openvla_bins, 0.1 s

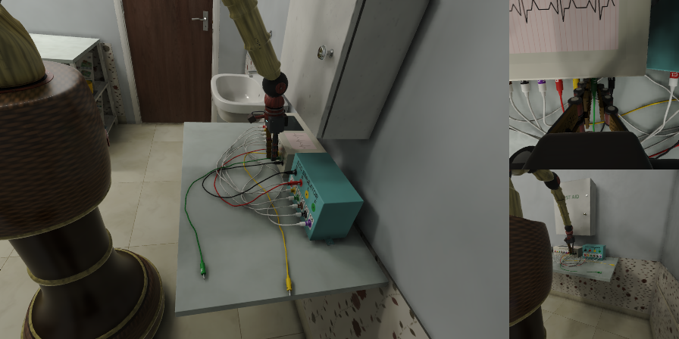R 71 -56 990, 2 78 62, 20 61 -77, 10. Base. Camera 604, 11 -79 -60

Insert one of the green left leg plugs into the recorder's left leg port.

129 127 128 128 128 127 0 128 128 128
